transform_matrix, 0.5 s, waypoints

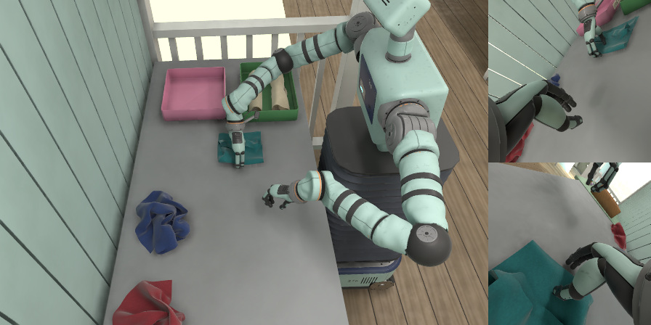R 496 15 19, 0 -5 -100, 0 100 -5, 45, tips 12 10 104, 18 69 105, 3 68 105. L 389 272 103, 8 -4 -100, -90 42 -9, 18, tips 13 -24 104, 18 -54 105, 4 -55 105. Base. Camera 483 920 1067, 0 -65 -76, -100 2 -2
right matrix: -1.000 0.001 -0.002 0.496 0.001 0.999 -0.051 0.015 0.002 -0.051 -0.999 0.019; gripper: 0.045; thumb: 0.012 0.010 0.104; index: 0.018 0.069 0.105; middle: 0.003 0.068 0.105
left matrix: -0.422 -0.903 0.081 0.389 -0.907 0.420 -0.037 0.272 -0.001 -0.089 -0.996 0.103; gripper: 0.018; thumb: 0.013 -0.024 0.104; index: 0.018 -0.054 0.105; middle: 0.004 -0.055 0.105
base: 0.000 0.000 0.000

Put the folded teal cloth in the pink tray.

right matrix: -1.000 0.001 0.000 0.496 0.001 0.999 -0.051 0.015 0.000 -0.051 -0.999 0.013; gripper: 0.037; thumb: 0.012 0.016 0.104; index: 0.018 0.063 0.105; middle: 0.003 0.062 0.105
left matrix: -0.422 -0.903 0.081 0.389 -0.907 0.421 -0.037 0.272 -0.001 -0.089 -0.996 0.103
